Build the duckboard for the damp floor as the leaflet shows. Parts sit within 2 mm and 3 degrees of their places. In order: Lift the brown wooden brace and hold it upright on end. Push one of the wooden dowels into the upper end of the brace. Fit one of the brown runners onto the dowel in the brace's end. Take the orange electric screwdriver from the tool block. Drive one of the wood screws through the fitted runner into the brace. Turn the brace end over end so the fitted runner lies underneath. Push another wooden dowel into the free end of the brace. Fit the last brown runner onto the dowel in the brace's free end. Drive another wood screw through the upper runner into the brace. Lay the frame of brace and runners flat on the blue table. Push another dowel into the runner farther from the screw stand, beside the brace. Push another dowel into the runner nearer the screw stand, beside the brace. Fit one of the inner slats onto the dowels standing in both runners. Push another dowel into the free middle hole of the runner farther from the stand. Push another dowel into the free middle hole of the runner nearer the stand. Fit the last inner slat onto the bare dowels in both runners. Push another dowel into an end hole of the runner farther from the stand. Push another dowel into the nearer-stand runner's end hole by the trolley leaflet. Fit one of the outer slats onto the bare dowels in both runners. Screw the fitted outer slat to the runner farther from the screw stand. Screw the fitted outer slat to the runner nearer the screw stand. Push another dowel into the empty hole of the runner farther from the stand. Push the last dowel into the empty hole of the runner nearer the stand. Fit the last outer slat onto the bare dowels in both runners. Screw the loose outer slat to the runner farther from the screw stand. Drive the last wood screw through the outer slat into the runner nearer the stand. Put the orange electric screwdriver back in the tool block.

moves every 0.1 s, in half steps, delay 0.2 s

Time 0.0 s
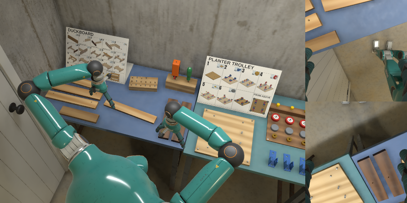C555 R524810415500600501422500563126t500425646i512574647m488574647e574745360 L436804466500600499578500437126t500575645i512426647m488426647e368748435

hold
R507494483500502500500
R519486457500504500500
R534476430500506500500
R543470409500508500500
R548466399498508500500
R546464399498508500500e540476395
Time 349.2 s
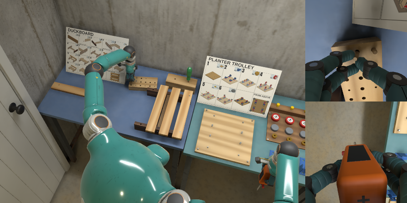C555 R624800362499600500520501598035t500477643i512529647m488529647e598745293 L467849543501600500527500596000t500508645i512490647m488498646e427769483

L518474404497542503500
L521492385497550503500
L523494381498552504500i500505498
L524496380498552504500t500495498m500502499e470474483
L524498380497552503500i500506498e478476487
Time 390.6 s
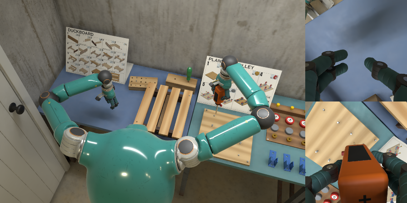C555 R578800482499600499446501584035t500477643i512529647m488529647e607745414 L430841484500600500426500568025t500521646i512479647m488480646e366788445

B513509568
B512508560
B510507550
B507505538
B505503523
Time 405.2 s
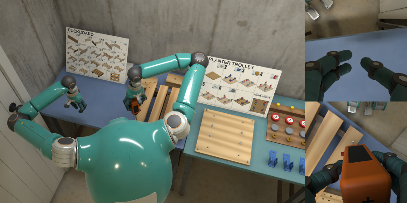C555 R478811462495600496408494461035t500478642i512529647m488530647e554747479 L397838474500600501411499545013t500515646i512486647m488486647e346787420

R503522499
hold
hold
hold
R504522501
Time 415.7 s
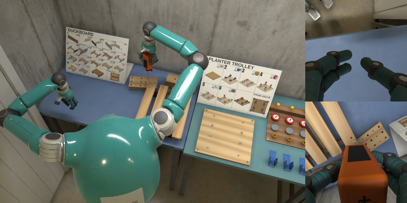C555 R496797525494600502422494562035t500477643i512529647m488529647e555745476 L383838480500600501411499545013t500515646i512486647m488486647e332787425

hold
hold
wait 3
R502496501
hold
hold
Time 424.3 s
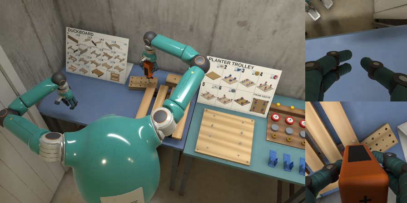C555 R496806525495600502423495564035t500476643i512529647m488529647e557749476 L383838480499600501411499545013t500515646i512486647m488486647e332787425

R580502532498564499500
R581502535498566499500e519494483
R579500534499566497500
R578498532501564498500
R578504532499564497500
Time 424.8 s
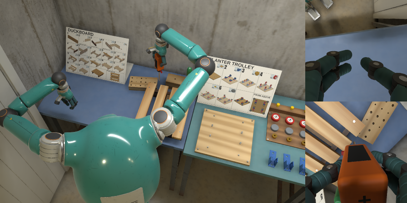C555 R517801534497600504471495596035t500477643i512528647m488529647e562748471 L383837480499600502411499545013t500515646i512486647m488486647e332786425

R580502532499562497500
R572504530501556498500
R557510524500548500500
R533522514500530500500
R511530506
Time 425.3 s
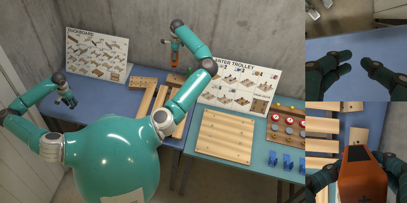C555 R537802541500600505525495597035t500476643i512528647m488529647e564749470 L383838480499600501411499545013t500515646i512486647m488486647e332787425

R502522501
hold
hold
hold
hold
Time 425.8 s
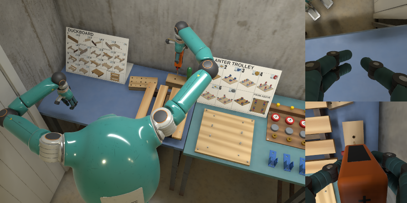C555 R538807542500600505529495595035t500476643i512528647m488529647e565751470 L383838480499600501411499545013t500515646i512486647m488486647e332787425

hold
R498500499
R498502499
hold
Rt500535482i500469488m500469488
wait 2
R489508500
R482516502503500499500e494498504
R484520503
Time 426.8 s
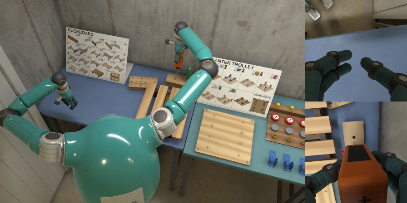C555 R538807542500600505529495595035t500477643i512529647m488529647e565751470 L383838480499600501411499545013t500515646i512486647m488486647e332787425

R493516502
R498518499
R500516500
R501516498
R501514498
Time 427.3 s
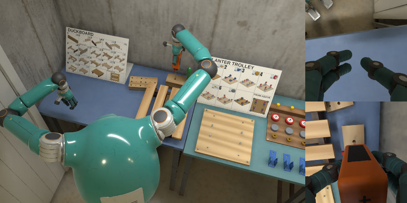C555 R535812543501600506529494595035t500477643i512529647m488529647e564752471 L383838480500600501411499545013t500515646i512486647m488486647e332787425

R500508500
hold
hold
hold
hold
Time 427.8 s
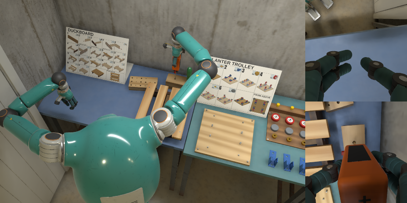C555 R535815542501600506529494595035t500477643i512529647m488529647e564753471 L383838480500600501411499545013t500515646i512486647m488486647e332787425

hold
R501498498
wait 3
R500518500
R500538500
R501548498
R498542499
R498534499
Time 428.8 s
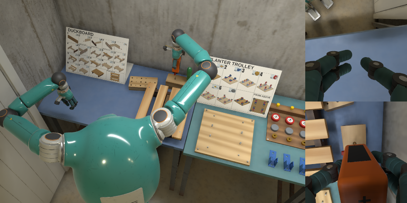C555 R535822543501600506529494595035t500477643i512529647m488529647e565756471 L383838480500600501411499545013t500515646i512486647m488486647e332787425

R500524500t500528487i500476492m500476492
R501512498t500510497i500492498m500492498
Rt500499500i500501500m500501500
Rt500498500i500502500m500502500
Rt500497500i500503500m500503500
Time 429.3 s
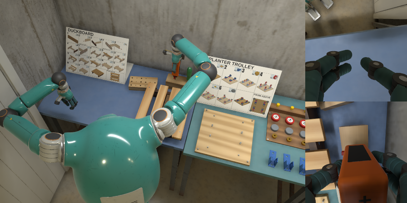C555 R535827542501600506529494595039t500475644i512531647m488531647e565758472 L383838480500600501411499545013t500515646i512486647m488486647e332787425

Rt500497500i500503500m500503500
Rt500489501i500508499m500508499
Rt500489501i500506499m500506499
Rt500492501
Rt500496501i500501500m500501500
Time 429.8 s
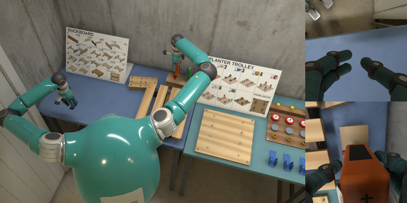C555 R535827542501600506529494595057t500464645i512538647m488538647e565758472 L383838480500600501411499545013t500515646i512486647m488486647e332787425

hold
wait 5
R500478500
R500454500
R499434502e498470495
R499424502
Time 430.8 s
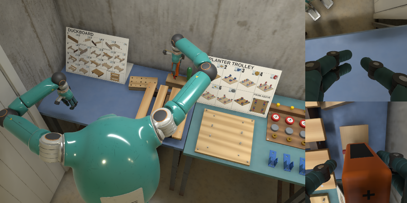C555 R535824542501600506529494595060t500461645i512538647m488539647e565756471 L383838480500600501411499545013t500515646i512486647m488486647e332787425

R500418500
R500420500
R500436500
R500456500
R500476500
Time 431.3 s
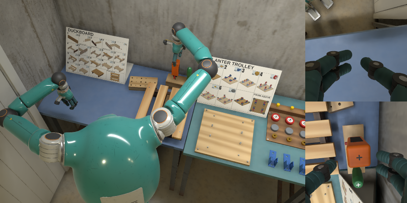C555 R535804542501600506529494595060t500461645i512538647m488539647e564749470 L383838480500600501411499545013t500515646i512486647m488486647e332787425

R500492500
hold
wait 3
R499500502
hold
hold
